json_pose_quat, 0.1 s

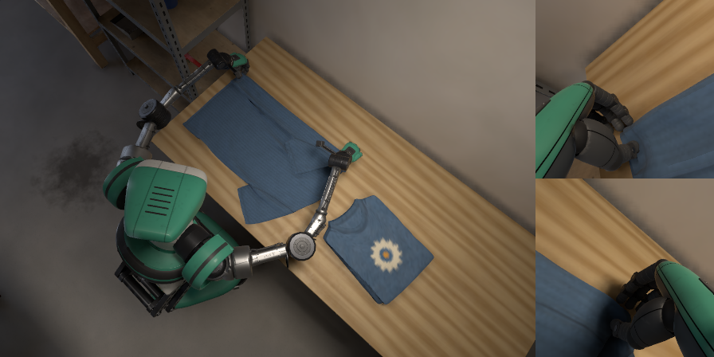R 784 -286 824, 8 0 -100, 100 0 8, 21, tips 15 29 124, 21 65 125, 4 65 125, -12 65 121, -28 67 109. L 787 318 826, 3 0 -100, -100 -1 -3, 21, tips 15 -29 124, 21 -64 125, 4 -65 125, -13 -65 122, -27 -67 109. Base. Camera 189 -385 2077, 23 21 -95, 67 -74 0
{"right": {"position": [0.784, -0.286, 0.824], "rotation": [0.027, 0.708, 0.705, 0.027], "gripper": 0.021, "thumb": [0.015, 0.029, 0.124], "index": [0.021, 0.065, 0.125], "middle": [0.004, 0.065, 0.125], "ring": [-0.012, 0.065, 0.121], "little": [-0.028, 0.067, 0.109]}, "left": {"position": [0.787, 0.318, 0.826], "rotation": [0.010, -0.709, 0.705, -0.013], "gripper": 0.021, "thumb": [0.015, -0.029, 0.124], "index": [0.021, -0.064, 0.125], "middle": [0.004, -0.065, 0.125], "ring": [-0.013, -0.065, 0.122], "little": [-0.027, -0.067, 0.109]}, "base": [0.000, 0.000, 0.000]}

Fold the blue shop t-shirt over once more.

{"right": {"position": [0.785, -0.286, 0.824], "gripper": 0.024, "thumb": [0.015, 0.027, 0.124], "index": [0.021, 0.066, 0.126], "middle": [0.004, 0.066, 0.125], "ring": [-0.012, 0.067, 0.121], "little": [-0.028, 0.068, 0.109]}, "left": {"gripper": 0.024, "thumb": [0.015, -0.028, 0.124], "index": [0.021, -0.066, 0.125], "middle": [0.004, -0.066, 0.125], "ring": [-0.013, -0.067, 0.122], "little": [-0.027, -0.068, 0.109]}}
